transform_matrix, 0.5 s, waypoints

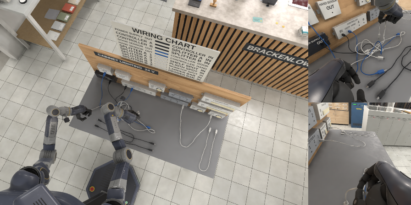R 620 -90 119, 46 -19 -87, -38 -92 0, 0, tips 18 38 106, 20 50 108, 7 45 63, -10 43 56, -22 42 51. L 488 229 101, -20 -38 -90, -89 46 0, 5, tips 17 -32 106, 18 -60 107, 7 -44 74, -10 -40 66, -22 -39 59. Base. Camera 341 -312 1402, 30 10 -95, 33 -95 0
right matrix: 0.801 -0.381 0.462 0.620 -0.329 -0.925 -0.192 -0.090 0.500 0.002 -0.866 0.119; gripper: 0.000; thumb: 0.018 0.038 0.106; index: 0.020 0.050 0.108; middle: 0.007 0.045 0.063; ring: -0.010 0.043 0.056; little: -0.022 0.042 0.051
left matrix: -0.417 -0.887 -0.199 0.488 -0.801 0.462 -0.382 0.229 0.430 0.000 -0.903 0.101; gripper: 0.005; thumb: 0.017 -0.032 0.106; index: 0.018 -0.060 0.107; middle: 0.007 -0.044 0.074; ring: -0.010 -0.040 0.066; little: -0.022 -0.039 0.059
base: 0.000 0.000 0.000

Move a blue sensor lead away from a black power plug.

right matrix: 0.801 -0.380 0.462 0.620 -0.329 -0.925 -0.191 -0.090 0.500 0.001 -0.866 0.119; thumb: 0.019 0.044 0.102; index: 0.020 0.044 0.104; middle: 0.007 0.044 0.063; little: -0.021 0.041 0.051
left matrix: -0.730 -0.683 -0.019 0.519 -0.683 0.730 -0.021 0.147 0.028 -0.003 -1.000 0.050; gripper: 0.006; index: 0.018 -0.062 0.108; ring: -0.011 -0.040 0.066; little: -0.021 -0.039 0.059
